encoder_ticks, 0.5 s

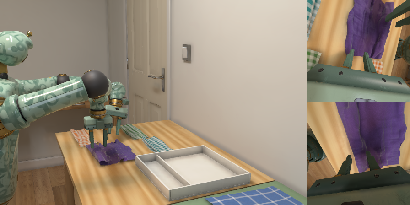R joints 127 12 -112 100 -96 83 -33, 489 -14 59, -2 0 -100, 100 0 -2, 44. L joints 110 31 -99 71 -85 95 -80, 596 127 60, -25 -42 -87, -96 0 27, 29. Torso joints 167. Base. Camera 189 -1307 521, 39 90 -21, 92 -40 -1
3492,2186,772,3185,959,2993,1669,44,3297,2399,924,2860,1080,3133,1142,29,167,0,0,2048

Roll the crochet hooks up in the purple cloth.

3494,2182,773,3191,952,2989,1683,44,3301,2405,929,2875,1066,3105,1155,29,168,0,0,2048
